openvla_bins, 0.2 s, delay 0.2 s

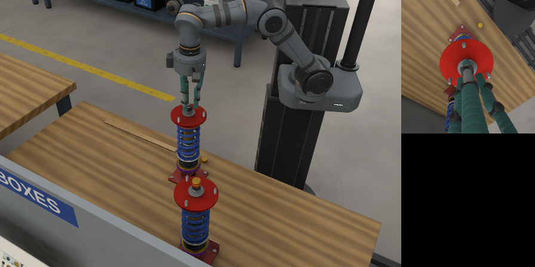R -38 -98 1353, -3 76 64, 55 -53 65, 28. Base. Camera 1159, 2 -76 -65

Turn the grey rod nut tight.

128 128 128 130 63 73 56 128 128 128
